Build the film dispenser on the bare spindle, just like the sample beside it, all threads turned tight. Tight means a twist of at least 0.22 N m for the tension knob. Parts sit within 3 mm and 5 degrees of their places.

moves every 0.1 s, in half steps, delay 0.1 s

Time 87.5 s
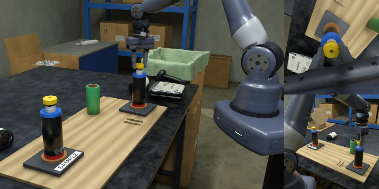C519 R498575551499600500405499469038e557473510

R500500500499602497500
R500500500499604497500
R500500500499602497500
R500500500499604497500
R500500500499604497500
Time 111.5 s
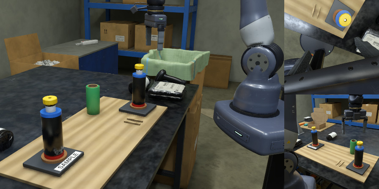C519 R513551541500600500465500594110e576462497

hold
hold
hold
hold
hold
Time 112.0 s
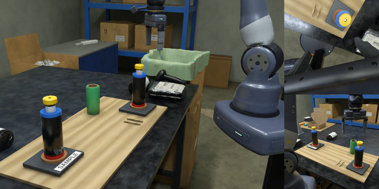C519 R513551541500600500465500594110e576462497

done
